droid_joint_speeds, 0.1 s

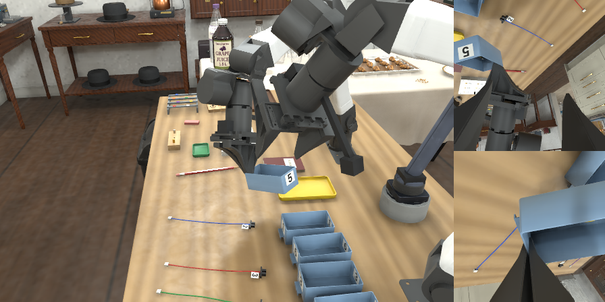R joints 35 17 92 50 69 -5, 348 -26 97, 7 48 -87, -70 64 30, 1. L joints 33 -14 93 66 83 -38, 313 142 247, 41 -42 -81, 89 36 27, 75. Camera 403 673 558, 0 -87 -50, -100 2 -3

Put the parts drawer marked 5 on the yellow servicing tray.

[0.12, -0.27, 0.34, 0.03, 0.00, -0.61, 1.00, 0.00, 0.00, 0.00, 0.00, 0.00, 0.00, 0.01]
